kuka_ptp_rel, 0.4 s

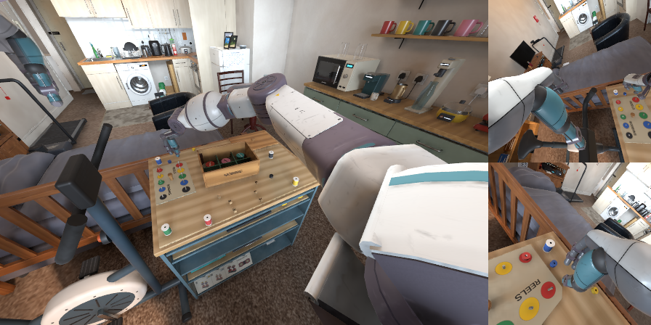R joints 116 38 -117 62 86 -34 28, 972 -336 71, 0 -1 -100, 100 8 0, 24, tips 22 36 153, 34 80 154, 9 81 154. L joints 108 11 -47 83 41 -109 47, 832 -41 491, 0 0 -100, -100 0 0, 119, tips 22 14 152, 30 -130 154, 6 -130 154. Torso joints 471. Camera 179 -62 621, 52 -56 -64, -73 -68 0

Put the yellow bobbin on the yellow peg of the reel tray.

R: PTP_REL {A1 -0.40, A2 1.09, A3 -1.94, A4 -5.60, A5 -2.42, A6 -1.67, A7 10.22}
R: GRIP(24.2)
